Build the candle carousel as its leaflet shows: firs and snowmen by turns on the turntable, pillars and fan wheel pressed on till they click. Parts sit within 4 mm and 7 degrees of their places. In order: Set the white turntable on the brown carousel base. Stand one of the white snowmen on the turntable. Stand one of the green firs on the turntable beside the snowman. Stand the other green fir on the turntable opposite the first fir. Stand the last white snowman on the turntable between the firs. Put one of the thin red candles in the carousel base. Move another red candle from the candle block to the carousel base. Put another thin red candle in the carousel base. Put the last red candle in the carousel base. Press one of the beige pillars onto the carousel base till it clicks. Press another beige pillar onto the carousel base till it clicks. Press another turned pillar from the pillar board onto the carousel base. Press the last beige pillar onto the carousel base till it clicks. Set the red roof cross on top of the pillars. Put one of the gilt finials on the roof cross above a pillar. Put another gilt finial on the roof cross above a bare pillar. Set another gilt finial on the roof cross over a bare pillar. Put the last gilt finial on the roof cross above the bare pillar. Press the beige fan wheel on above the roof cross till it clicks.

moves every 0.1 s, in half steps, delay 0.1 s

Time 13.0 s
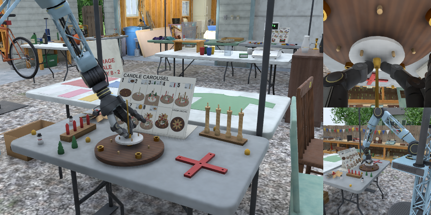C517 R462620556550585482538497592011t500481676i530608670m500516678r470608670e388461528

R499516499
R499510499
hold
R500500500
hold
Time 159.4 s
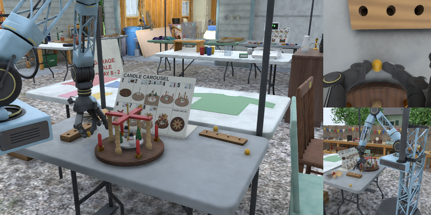C517 R415624579500600500551500586018t500478675i530607671m500519677r470598675e433449529

R543404477e462432411
R547406475i500496502e454436414
R553408472i500495502r500499500e451442417
R555410472e460452417
R560414470
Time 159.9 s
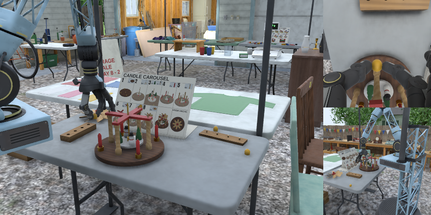C517 R426602573501600501551499586018t500478675i530599674m500519677r470594677e423435510

R564424469i500497501
R564446469
R557470473
R539500481
R517518491
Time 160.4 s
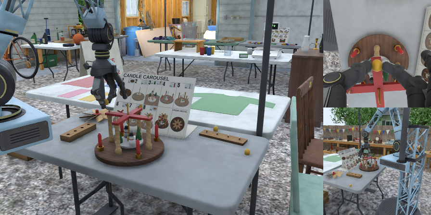C517 R441585565500600501551499586018t500478675i530594676m500519677r470594676e417428494

R504518498
hold
hold
hold
R500504497
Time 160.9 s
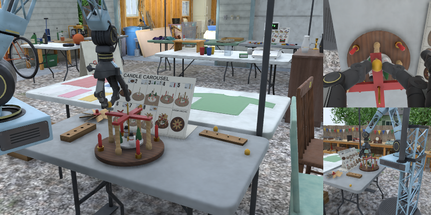C517 R443588564500600500551500586018t500478675i530594676m500519677r470594676e420429495

R498508496501500499500
R500510497
R500508497
R501506499
R500506500
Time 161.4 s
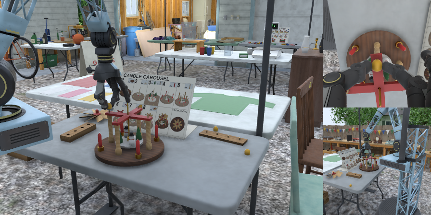C517 R443589564501600500551499586018t500478675i530594676m500519677r470594676e420430495

R499506501
R500508500
R500510500
R500512500
R500512500
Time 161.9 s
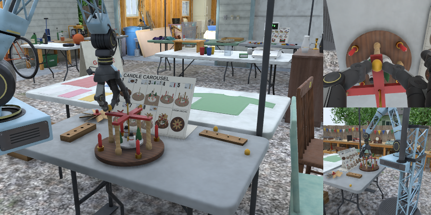C517 R443591564501600501551499586018t500478675i530594676m500519677r470594676e422431496

R500510500
R500506500
hold
hold
R500498500t500507498m500490497
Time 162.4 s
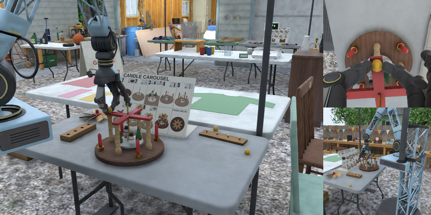C517 R443594564501600500551499586018t500478675i530594676m500519677r470594676e423432498

R500496500t500502499m500497499
Rt500499500m500501500
hold
Rt500499500
Rt500499500m500500499
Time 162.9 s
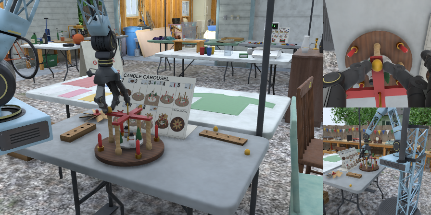C517 R443593564501600501551499586021t500477676i530594676m500521678r470594676e423431498

R500498500t500497500m500503500
Rt500492500i500510495m500508500r500510495
R501498499t500489500i500517491m500511500r500519489
R501494499t500489500i500517491m500511500r500520488
R500484500i500516489r500519488
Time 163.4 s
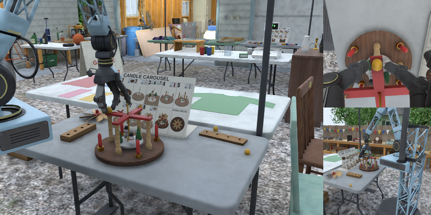C517 R443593564501600501551499586034t500470676i530603672m500528678r470603672e422431497

R497474500i500514489r500513491
R489458503i500511491r500508494
R476450508r500504497
R446466521
R414494535i500502499
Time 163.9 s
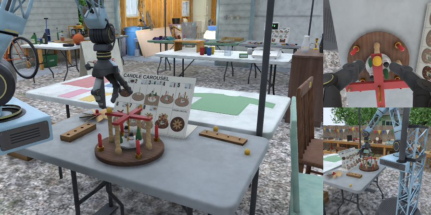C517 R440583565501600501551499586049t500463676i530623658m500535678r470624658e413427493

R397516541r500502498
R396522540e493508540
R397526539
R397528539
R397530539
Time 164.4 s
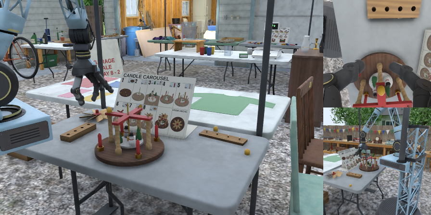C517 R416587574501600500551499586049t500463676i530625657m500535678r470623659e411428502

R398532537
R400534538
R400536538
R400538538
R401540537
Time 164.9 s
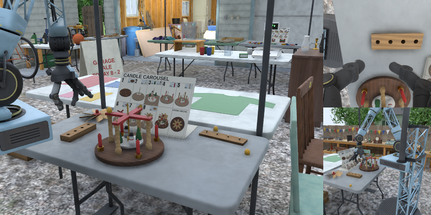C517 R389596584501600500551500586049t500463676i530625657m500535678r470623659e405433519

R402542535e469534575
R401542537e465536574
R404544537e457538574
R404548537e447540573
R408552535500500500500e442544572
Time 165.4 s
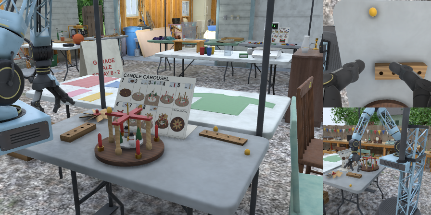C517 R361608595501600500551500586049t500463676i530625657m500535678r470623659e393444543

R414556532
R426556527
R443552521
R467544513
R483532506
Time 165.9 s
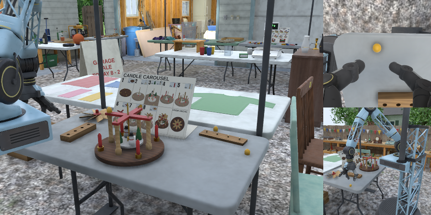C517 R343622602501600499552500586049t500463676i530625657m500535678r470623659e381454557

R494516503
R499504501
R501500499
hold
hold
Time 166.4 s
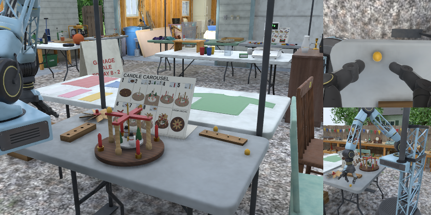C517 R340626603501600500552500586049t500463676i530625657m500535678r470623659e378457560

hold
R497506503t500503500m500497500r500502498
R496516504501500501500t500507500m500494500
R496530504t500510500m500491500
R497538503t500511500m500489500
R497536500t500512500m500489500
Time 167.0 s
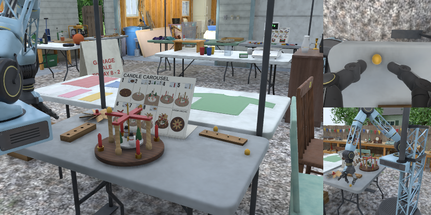C517 R340630604500600500552500586035t500470676i530625657m500528678r470622659e376461563

R499526499t500501500m500499500
R501512499t500504499i500498502m500494498r500501499
Rt500502500i500499500m500498500r500503498
Rt500504501m500497501
R500502500500500500500t500501500m500499500
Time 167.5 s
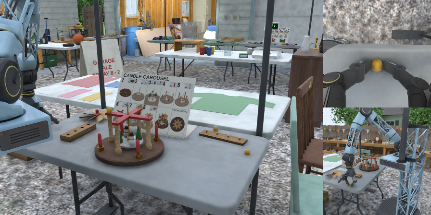C517 R339635604500600500552500586021t500476675i530624658m500521677r470622659e375463565

Rt500504498i500501499m500493497r500497502
Rt500507497i500498502m500488495r500493506
Rt500508497i500495504m500488495r500492506
Rt500509497i500493505m500488496r500492506
Ri500494505r500492506
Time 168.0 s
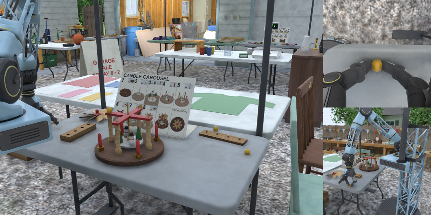C517 R339635604500600500552500586018t500478675i530616664m500519677r470618662e375463565

R501500499i500496502r500492505
R504488498i500499501r500492505
R510474498i500497502r500492505
R525458496i500494503r500492505
R543450491i500497502r500492504
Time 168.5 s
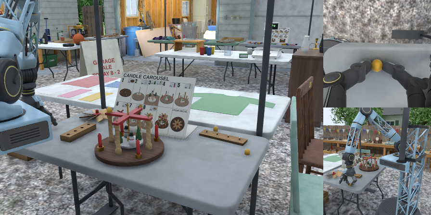C517 R340632604500600500552500586018t500478675i530609670m500519677r470606670e376461563

R566444487i500498501r500492504e569458454
R584442482i500497502r500494503e578458447
R595444482i500498501r500496502
R597446480499500501500
R598450479
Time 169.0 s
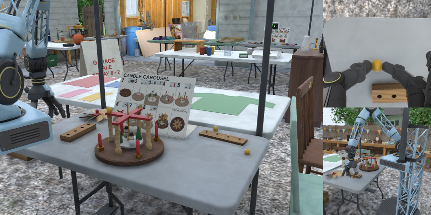C517 R360617600500600501551499586018t500478675i530602673m500519677r470595676e395448547

R601454479i500499500
R601456479
R600458480i500497501
R602458480i500496502
R602460480e552480437
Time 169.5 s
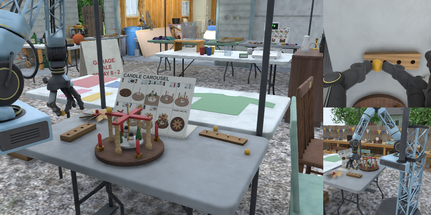C517 R387605594499600501551500586018t500478675i530600674m500519677r470595676e410440530

R604462478i500496502
R604464478
R604464478
R605466480
R607468478
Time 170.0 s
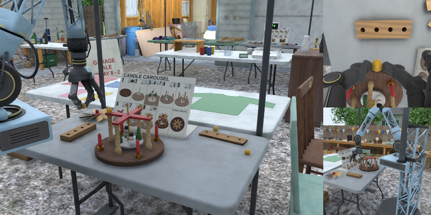C517 R414595589499600500551500586018t500478675i530596676m500519677r470595676e420436514

R604470478
R604470478e533498455
R607472478
R609474478
R607478478
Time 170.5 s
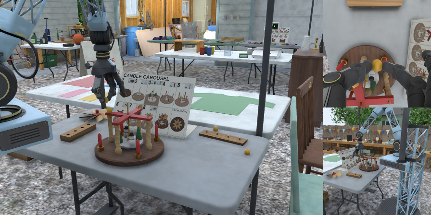C517 R442587583499600500551500586018t500478675i530596676m500519677r470595676e429435502

R607482478
R607488478
R594498480
R577508484
R550518489
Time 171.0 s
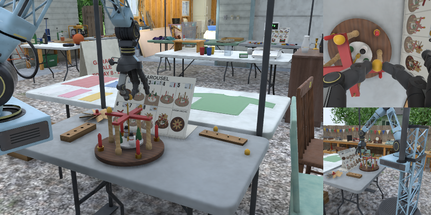C517 R466584578499600500551500586018t500478675i530596676m500519677r470595676e436438497

R528522496
R508514500
hold
R499500499
hold
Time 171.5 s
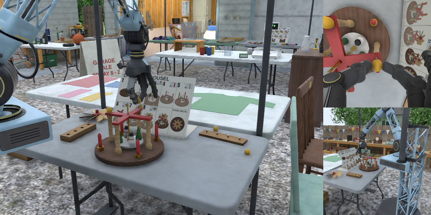C517 R474587576500600500551500586018t500478675i530596676m500519677r470595676e440441498

hold
hold
R499504499
R497508497501500499500
R497510497
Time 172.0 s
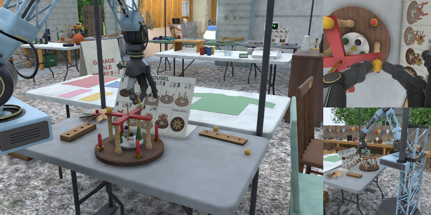C517 R473588576500600500551500586018t500478675i530596676m500519677r470595676e440441498

R499508499
R501508501
R501506501
R500506500
R499506499
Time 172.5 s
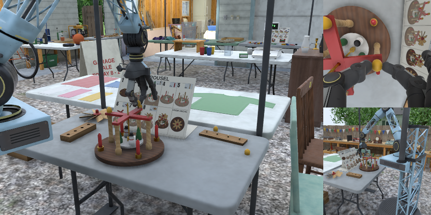C517 R473590576500600501551499586018t500478675i530596676m500519677r470595676e441441499

R500510500
R500512500e513508498
R500512500e514508499
R500512500t500507498i500499500m500487495e509506502
Re503504503
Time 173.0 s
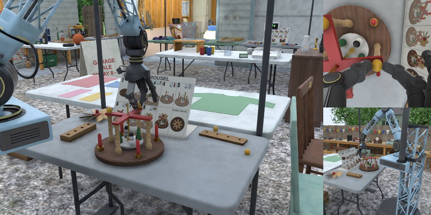C517 R473593576500600501551499586018t500478675i530596676m500519677r470595676e443443499

hold
hold
hold
R500500500t500504499m500493498
R500498500t500501500m500500501
R500496500t500499500m500501500
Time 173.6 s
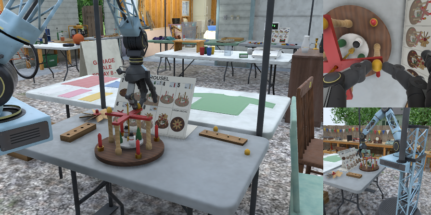C517 R473593576500600501551499586018t500478675i530595676m500519677r470595676e443443499

hold
Rt500499500m500500499
Rt500498500m500501500
Rt500495500i500502499m500505500r500502499
Rt500490500i500515492m500509500r500515492
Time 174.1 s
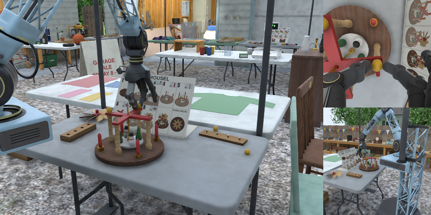C517 R473593576500600501551499586022t500476675i530595676m500521677r470595676e443443499

R500498500t500488500i500520489m500512500r500520489
R500494500i500520488r500520488
R500484500i500515489r500515489
R501472499i500510492r500510492
R507450501500502500500
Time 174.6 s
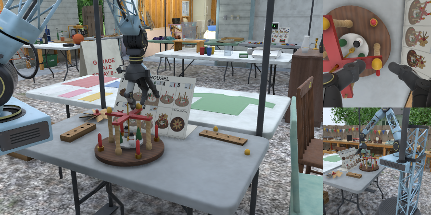C517 R473592576501600501551499586046t500464676i530619662m500534678r470619662e442442499

R520436502500508503500i500505496r500505496
R553444508502522504500
R588464510502534504500
R611486515503542506500i500502498
R615500516504546504500r500502498
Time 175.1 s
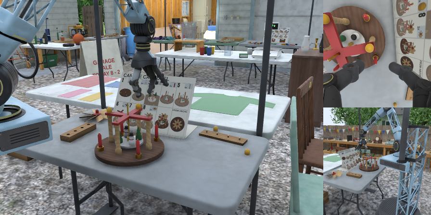C517 R483579577499600502563499578048t500463676i530623658m500534678r470623658e441440495

R615510516503546503500
R613516519504546501500e559548519
R611522521504544501500
R611528521506544500500
R609534524506544500500
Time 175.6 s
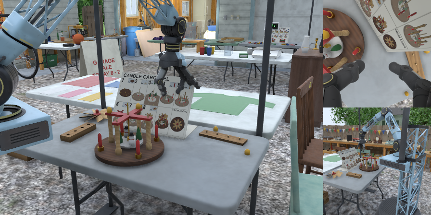C517 R516582582496600506591501542048t500463676i530623659m500534678r470623659e459455501

R606536526506544500500
R605542528506544500500
R600548530507542498500
R596554531506542497500
R594558534506542497500r500503497
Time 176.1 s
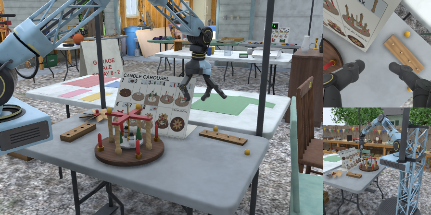C517 R544592590498599512600501504048t500463676i530623659m500534678r470623659e471474511

R585566540507540495500e540588539
R577576543507536495500
R564584545504530496500
R549588550504526496500
R528584550504520496500
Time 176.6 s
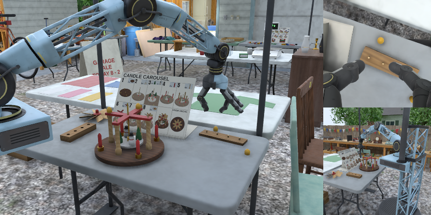C517 R564611600503599515596501472048t500463676i530623659m500534678r470622659e480500523

R512574541503512497500
R501554531501506496500
R495538523
R495518512
hold
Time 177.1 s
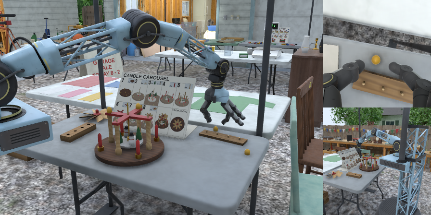C517 R566626609506599516593500464048t500463676i530623659m500534678r470622659e481512530

hold
hold
R499508499t500501500i500502498m500499500r500502498
R498518496t500505500m500496500
R498530496501500501500t500508500m500492500
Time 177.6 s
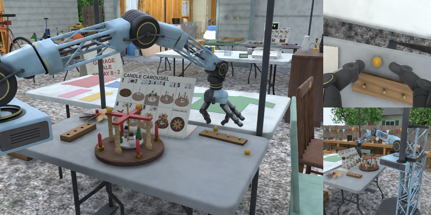C517 R566627609507598516593500464048t500463676i530623659m500534678r470622659e481512530

R499536499t500511500m500490500r500503497
R500534500t500511500m500489500
R500524500t500511500m500489500
R500510500t500502499i500502498m500497499r500503497
Rt500505499i500499500m500492498r500500499
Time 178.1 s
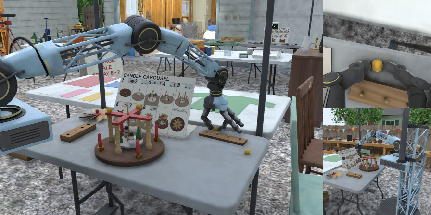C517 R566634609506598517593501464020t500477676i530622660m500520678r470621660e482516530

Rt500508497i500495504m500488495r500496503
Ri500493505m500487496r500494505
Rt500509497i500494504r500495504
Ri500496503r500496503
Rr500496502
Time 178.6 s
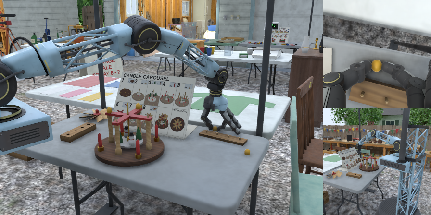C517 R566634609506598517593501464018t500477675i530609669m500518677r470613667e482517530

Ri500501499r500497502
Rr500498501
R501502499r500495503
R501490499
R501472499
